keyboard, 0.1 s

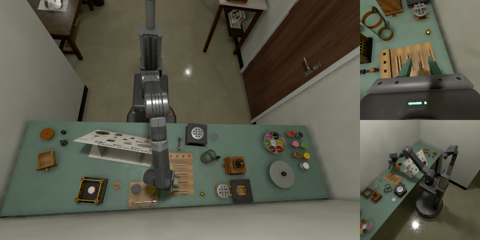R 137 1052 29, 65 76 -7, -10 0 -99, 43. Base. Camera 2003, 13 92 37, 99 -14 0

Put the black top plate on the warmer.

> d1 B 2 24 0.0
